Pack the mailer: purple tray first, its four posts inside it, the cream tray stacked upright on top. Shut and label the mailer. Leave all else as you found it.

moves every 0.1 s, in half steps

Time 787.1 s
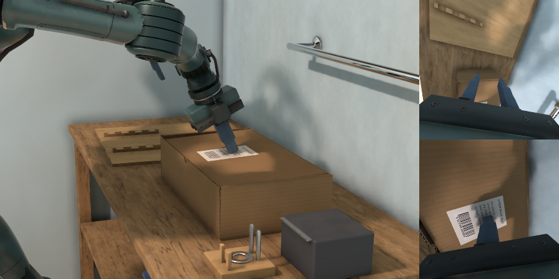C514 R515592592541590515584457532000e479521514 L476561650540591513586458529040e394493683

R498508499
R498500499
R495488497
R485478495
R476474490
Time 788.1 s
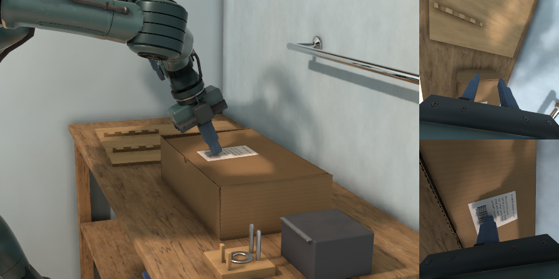C514 R506592589540591515585458532000e480520509 L476561650540591513586458529040e394493683

R497516501
R492510498
R487510496
R473510491
R461512485
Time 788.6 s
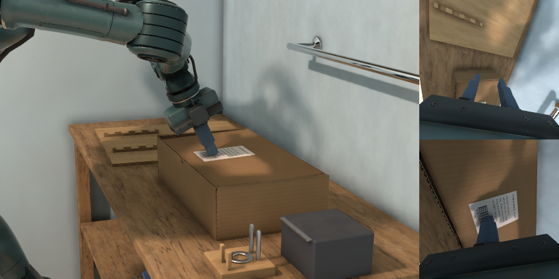C514 R503593588541590515584457532000e480520509 L476561650540591513586458529040e394493683

R455510482
R454510480
R453510481
R453510481
R455510482
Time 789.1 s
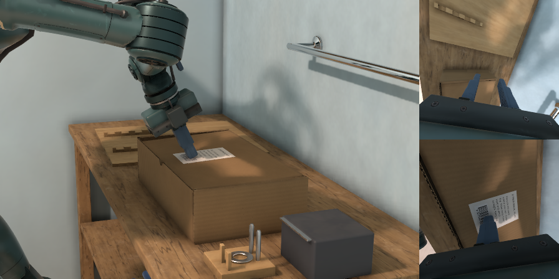C514 R492593584541590515584456532000e480521505 L476561650540591513586458529040e394493683

R460510482
R469510487
R476510490
hold
hold
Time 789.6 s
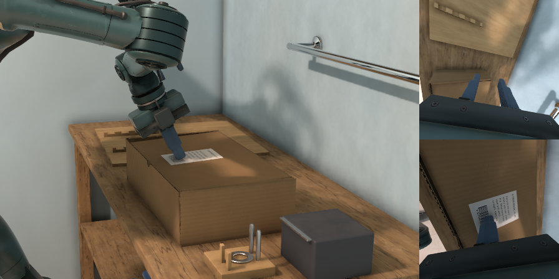C514 R487593582541590515584456532000e480522504 L476561650540591513586458529040e394493683

hold
hold
hold
hold
R493498492499500502540e503490495
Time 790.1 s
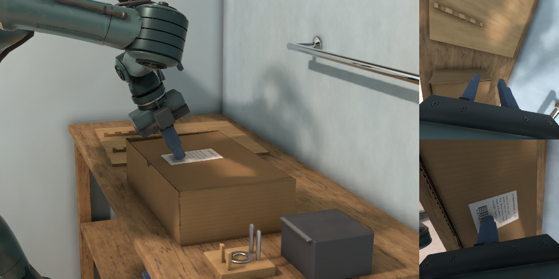C514 R487593582541590515584457532000e480522504 L476561650540591513586458529040e394493683

R491482487
R491454478
R495430469499502502500
R507428450
R520436427500502500500
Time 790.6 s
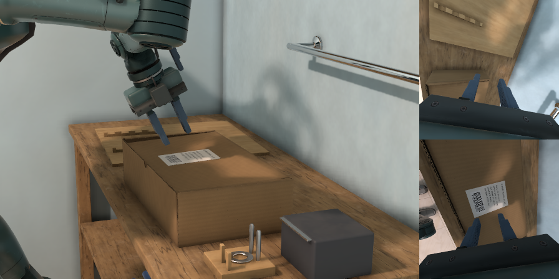C514 R486578572540591515585458531040e482514496 L476561651540591513586458529040e394493683

R535444408
R544450397500502500500e483460386
R548454394e473458384
R546454393
R544456397498502499500
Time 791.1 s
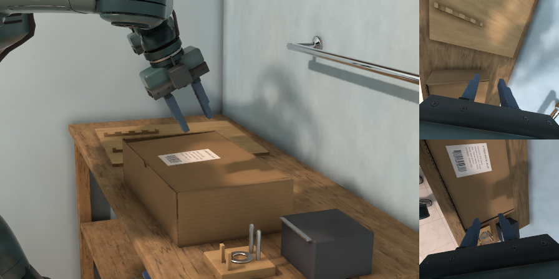C514 R497565544540590515585457530040e476504466 L476561650540591513586458529040e394493683

R543458405
R533470429
R520480454499502502500
R511490478
hold
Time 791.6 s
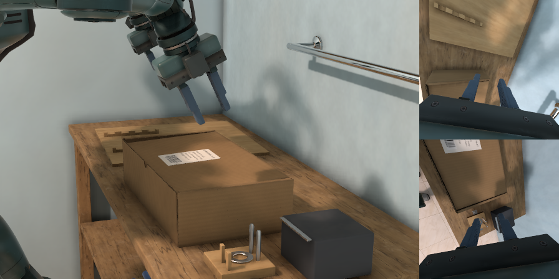C514 R503559531540591514586458529040e467501450 L476561650540591513586458529040e394493683

R501502498
hold
hold
hold
hold
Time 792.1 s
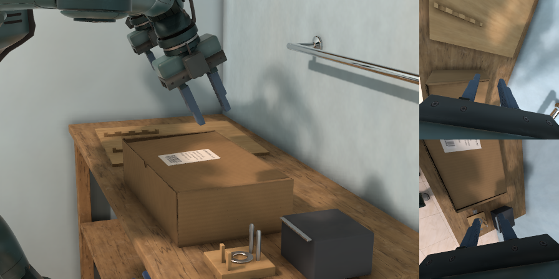C514 R503559530540591513586458529040e467501450 L476561650540591513586458529040e394493683

hold
hold
hold
hold
hold
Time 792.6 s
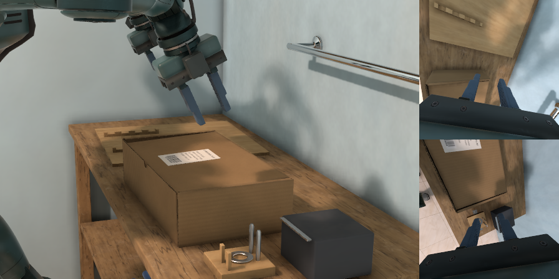C514 R503559530540591513586458529040e467501450 L476561650540591513586458529040e394493683

done
